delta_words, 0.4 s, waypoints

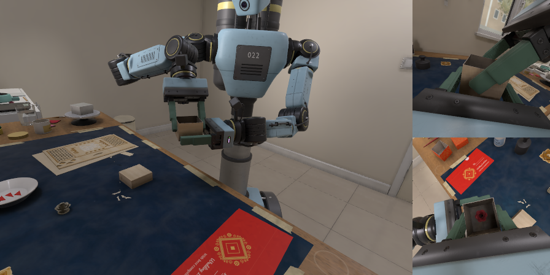R -35 163 499, 16 82 -55, -96 0 -28, 60. L -51 186 499, -96 1 -30, -30 -1 95, 76. Camera 332, 2 36 93, 100 -6 0

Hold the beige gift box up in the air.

R left 1 up 1 cw 1 close 3 L right 1 tipnear 1 close 6
